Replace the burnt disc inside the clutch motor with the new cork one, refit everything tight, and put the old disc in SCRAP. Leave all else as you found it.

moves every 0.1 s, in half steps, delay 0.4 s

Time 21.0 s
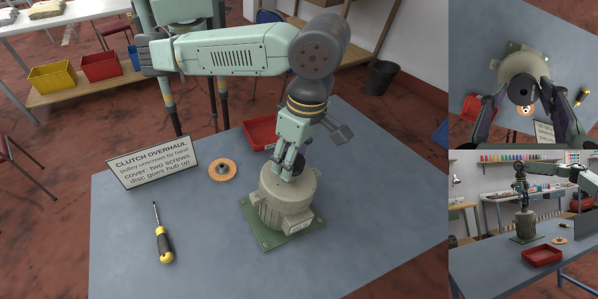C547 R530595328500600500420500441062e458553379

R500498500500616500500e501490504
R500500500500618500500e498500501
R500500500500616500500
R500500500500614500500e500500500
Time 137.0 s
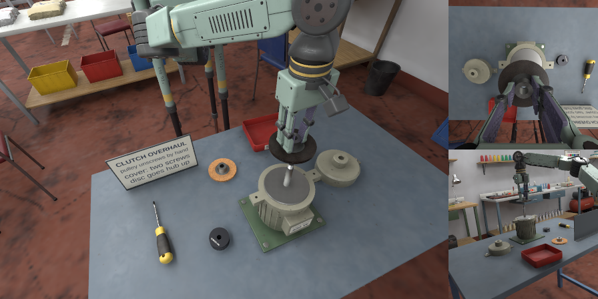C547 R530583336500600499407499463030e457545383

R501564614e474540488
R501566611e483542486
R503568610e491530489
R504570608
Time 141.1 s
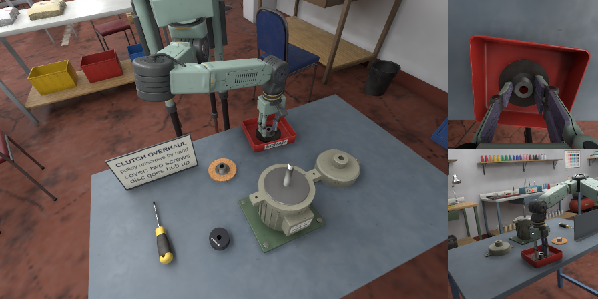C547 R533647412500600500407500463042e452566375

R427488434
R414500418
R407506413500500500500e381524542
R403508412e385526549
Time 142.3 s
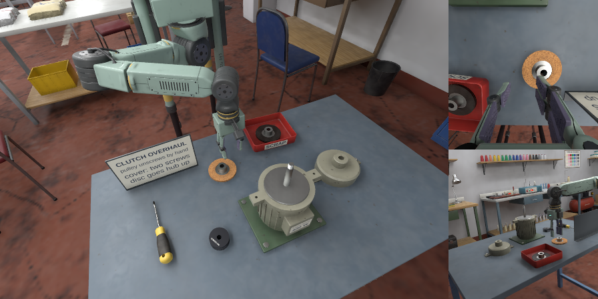C547 R494637376501600500407501463048e405568395

hold
hold
R504508505500500500497
R505518506500500500494
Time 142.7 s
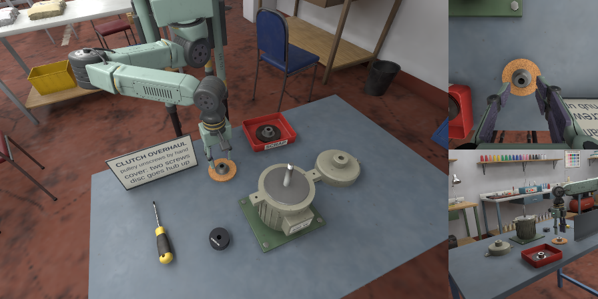C547 R485638369500600500407500463048e400569399

R508534506
R507546505
R504546505
R501536502
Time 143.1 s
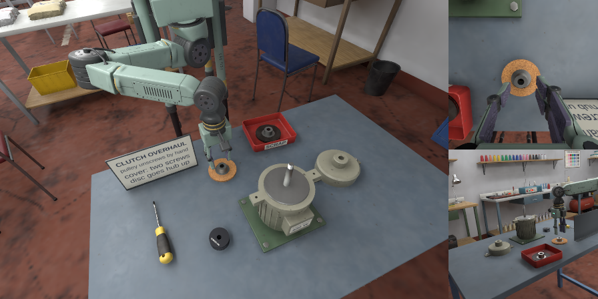C547 R486638369500600500407500463047e401569399

R500520500
R500508500
hold
R500498500500500500480
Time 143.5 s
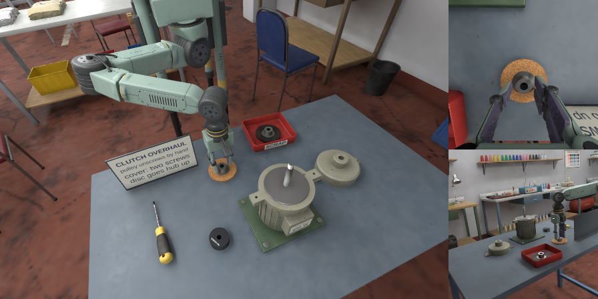C547 R487647370500600500407500463042e402573397

hold
hold
hold
hold
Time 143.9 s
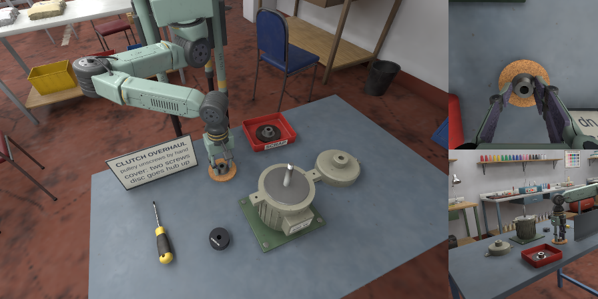C547 R487649370500600500407500463042e402574397

hold
hold
hold
R500488500
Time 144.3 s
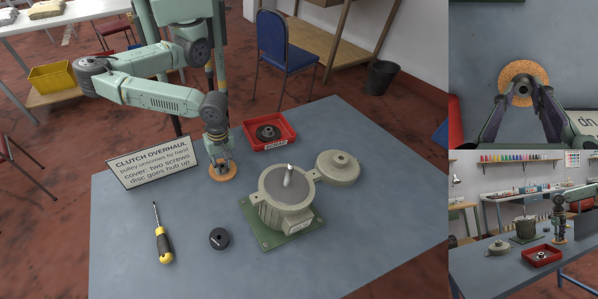C547 R487649370500600500407500463031e402574397

R502472499
R505446496
R509422492e508470501
R519404479
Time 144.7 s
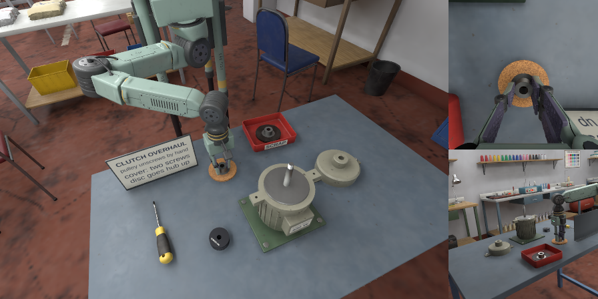C547 R487649370500600500407500463030e402574397

R534392466
R548392455
R556396448
R558402444
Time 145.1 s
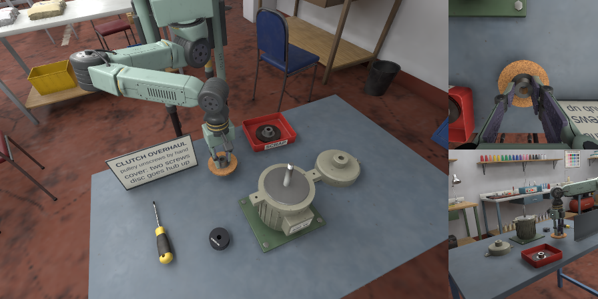C547 R488637369500600500407500463030e402569398

R558404441
R562404440
R564404439
R565408438
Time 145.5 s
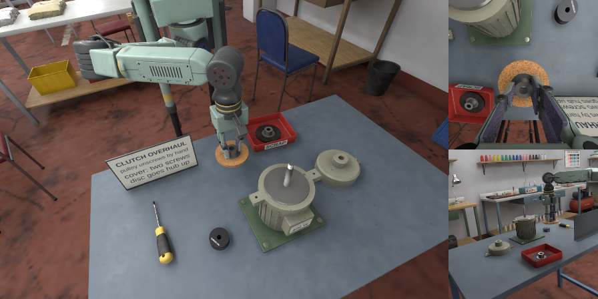C547 R498615359500600500407500463030e412560393

R564414436
R566422435
R564432436
R556454446
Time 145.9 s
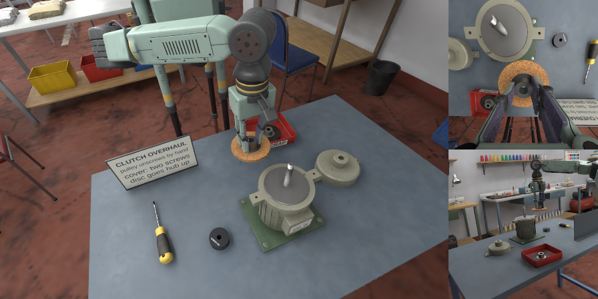C547 R511595347500600501407500463030e429551387

R544480456
R527518470
R516546479
R507552489
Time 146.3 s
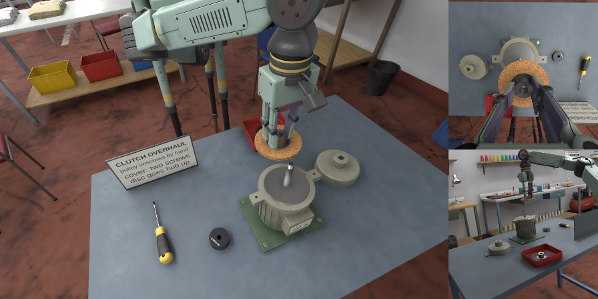C547 R524579333500600501407501463030e451546383

R502538496
R500518500
hold
hold
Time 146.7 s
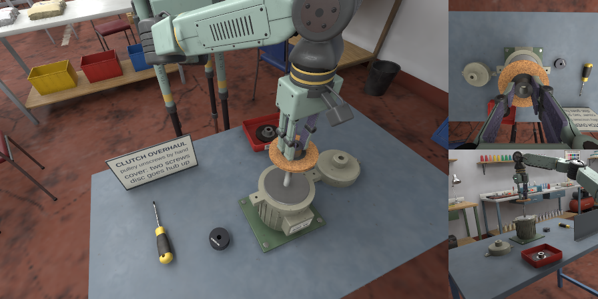C547 R530584328500600500407500463030e462548381

hold
R500508500
R500518500
R500524500
R500524500
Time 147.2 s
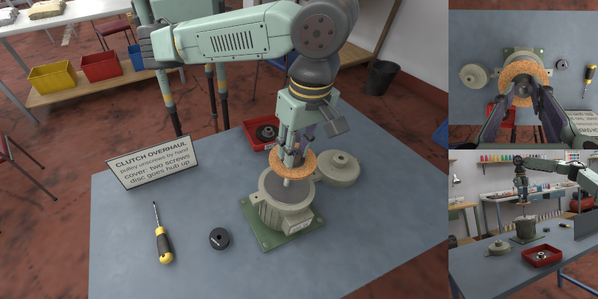C547 R530588328500600500407500463030e460550380

R500524500
R500526500
R500540500
R500554500
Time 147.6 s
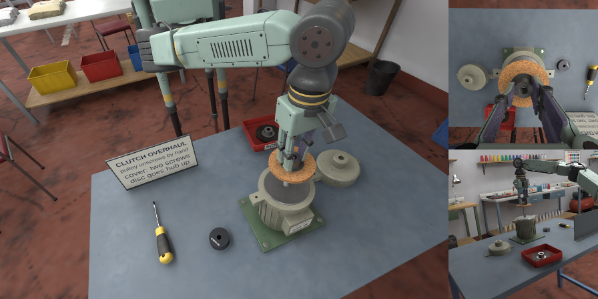C547 R530591328500600500407500463030e459552379

R500562500
R500556500
R500542500
R500526500
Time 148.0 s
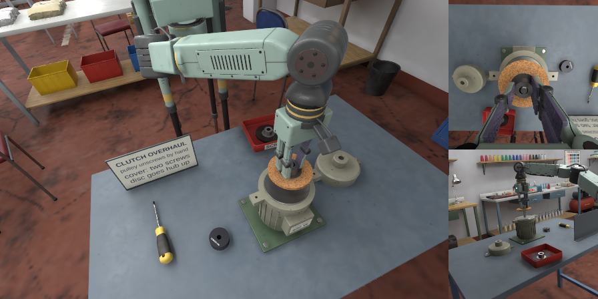C547 R530599328500600500407500463030e457554378

R498510501
R498502501
R500500500
hold
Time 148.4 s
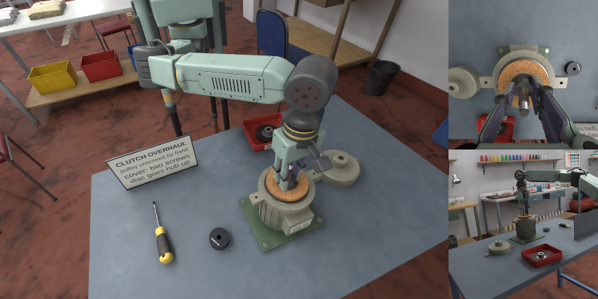C547 R530610327500600500407500463030e455560377

R500502500500500500512
R500500500
R500498500
hold
hold
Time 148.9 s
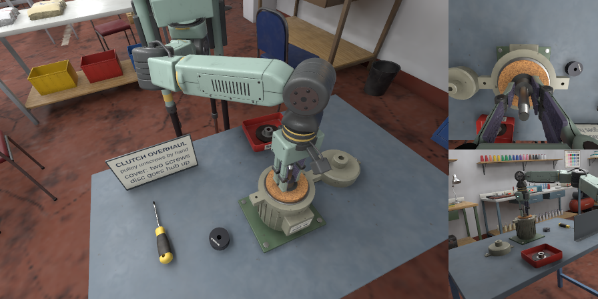C547 R530610328500600500407500463030e455560377

hold
R500488500
R500470500
R500444500
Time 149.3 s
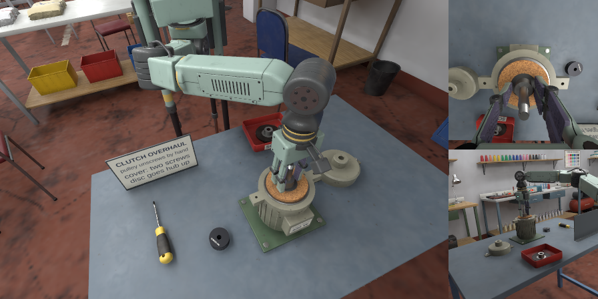C547 R530610328500600500407500463042e455560377

R500426500
R500412500
R503416503
R512436508
R524462516501500502504
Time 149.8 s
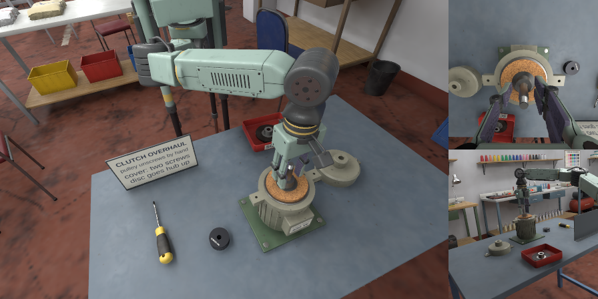C547 R530605328500600500407500463042e456558377

R544488528
R561510543500500500507
R579532554
R591548562500500500504
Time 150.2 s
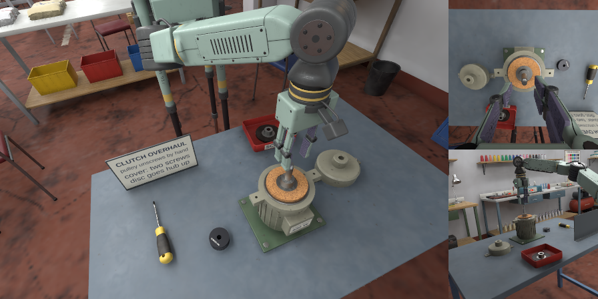C547 R531588328500600500407500463042e460550380

R593558565
R592566564500500500504
R588570562
R585574559502500499503
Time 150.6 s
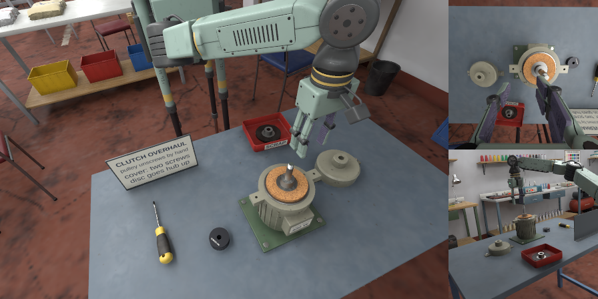C547 R543589336500600500407500463049e467550380

R584576557
R579576554
R568576547499500498500
R552572537
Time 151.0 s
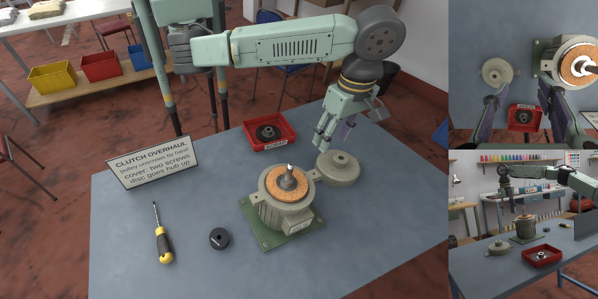C547 R562602349499600500407499463056e478555379

R529556520
R513538510500500500503
R503518503500500500503
hold
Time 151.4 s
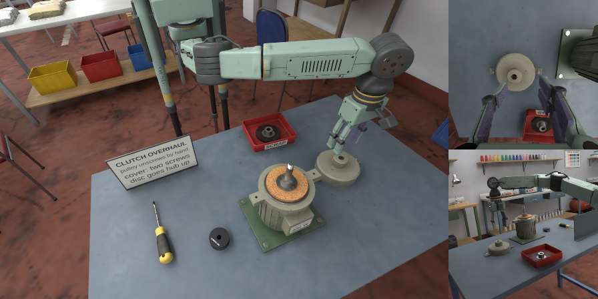C547 R578618361499600501407500463059e490563380

R499500498
hold
hold
hold
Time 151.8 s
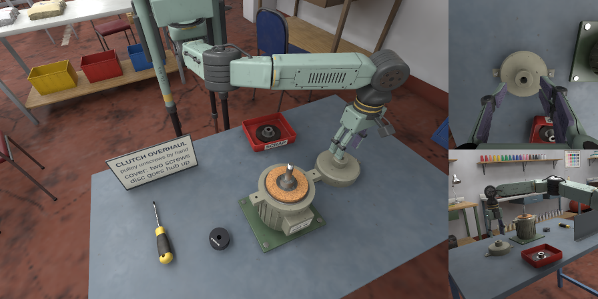C547 R582627364499600500407499463062e494567380

R500510500499500498495
R500522500499500498493
R502542499
R502556499
R500556500
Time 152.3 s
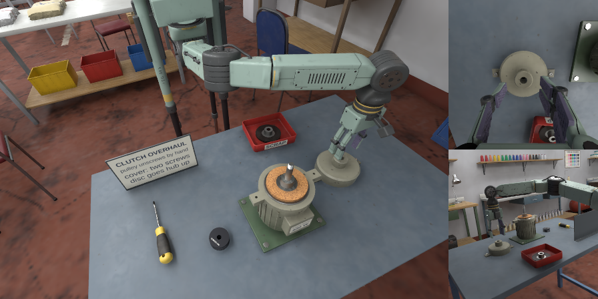C547 R582627364500600500407500463062e494567380

R500544500
R500522500
hold
R500500500
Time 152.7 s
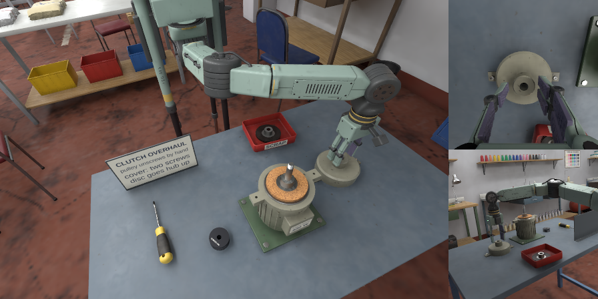C547 R583637364500600500407500463055e493570379

R500500500500500500478
hold
hold
hold
hold
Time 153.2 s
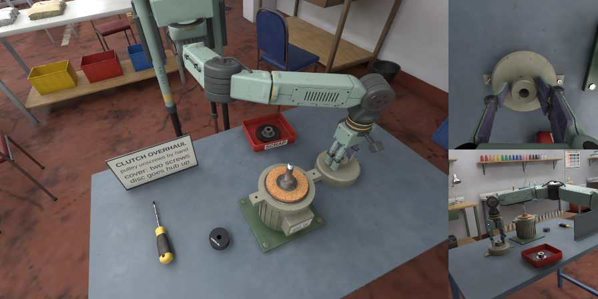C547 R582641364500600500407500463055e493573379

hold
hold
hold
hold
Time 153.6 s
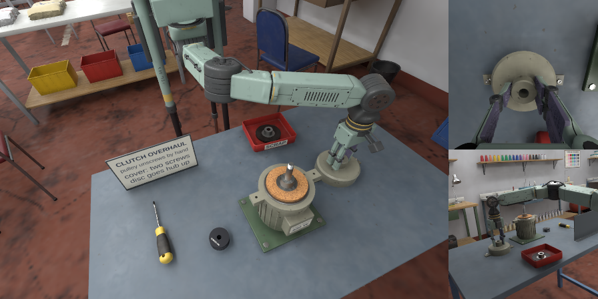C547 R582641364500600500407500463042e493573379

hold
R500484500
R498466501
R496434501
R487404500
R467386498
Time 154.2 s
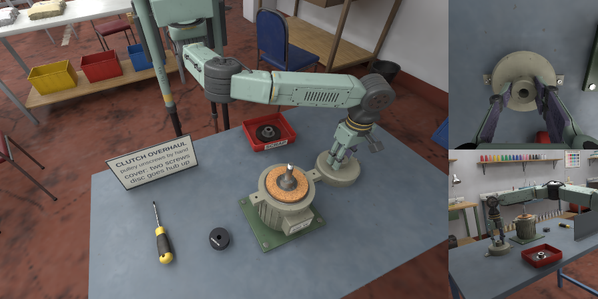C547 R582641364500600500407500463042e493573379

R449378498
R434380492
R428384485e439452501
R419388474e437456503
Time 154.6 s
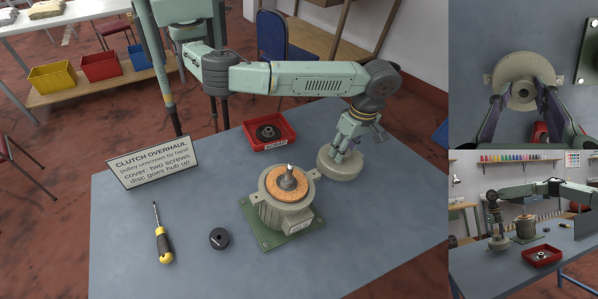C547 R581629364500600500407500463042e492567379

R418396464e441458507
R414404449e444460510
R415414438
R413426424
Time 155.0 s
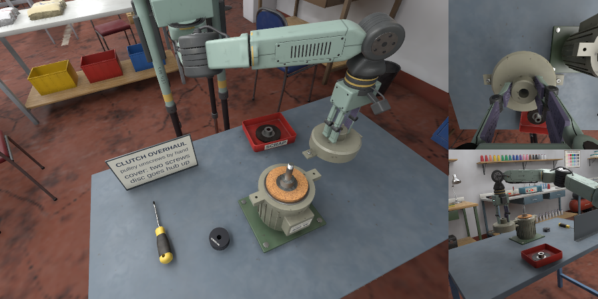C547 R569605362500600499407500463042e480555380

R414436415
R420448410
R429462411
R444488427
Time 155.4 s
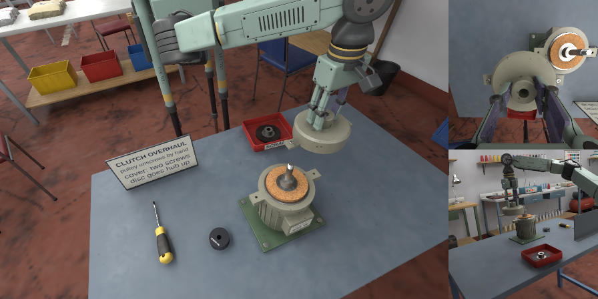C547 R552585353500600500407500463042e469547381

R465516451
R481544474
R494560489
R500554500
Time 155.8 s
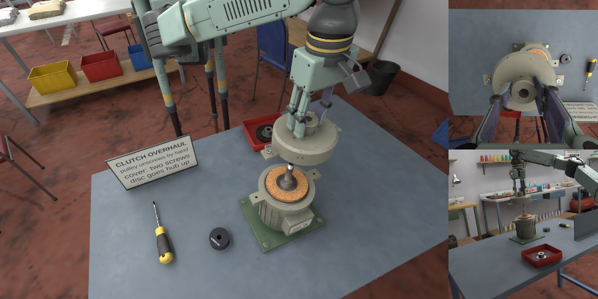C547 R535574334500600500407501463042e465545383

R500540500
R500520500
hold
hold
